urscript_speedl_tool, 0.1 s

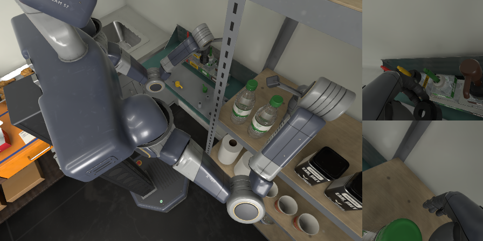R 315 514 309, 0 100 0, 58 0 81, 96, tips 15 -12 123, 21 106 124, 4 106 125, -13 107 122, -28 104 102. L 74 657 727, 0 100 -1, -5 -1 -100, 39, tips 16 -17 124, 24 -71 125, 6 -70 125, -10 -41 57, -22 -41 51. Base. Camera 1744, -6 87 49, 100 7 0

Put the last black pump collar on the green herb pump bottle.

speedl(in_tool([0.000, 0.000, 0.000, 0.00, 0.00, 0.00]), a=5) # right
rq_move(0) # right
set_thumb([0.000, 0.000, 0.000]) # right
set_index([0.000, 0.000, 0.000]) # right
set_middle([0.000, 0.000, 0.000]) # right
set_ring([0.000, 0.000, 0.000]) # right
set_little([0.000, 0.000, 0.000]) # right
speedl(in_tool([0.093, -0.154, -0.123, 0.01, 0.03, -0.49]), a=5) # left
rq_move(191) # left
set_thumb([0.001, -0.011, 0.000]) # left
set_index([0.000, 0.000, 0.000]) # left
set_middle([0.000, 0.000, 0.000]) # left
set_ring([0.000, 0.000, 0.000]) # left
set_little([-0.005, -0.013, -0.011]) # left
set_base([0.000, 0.000, 0.00])
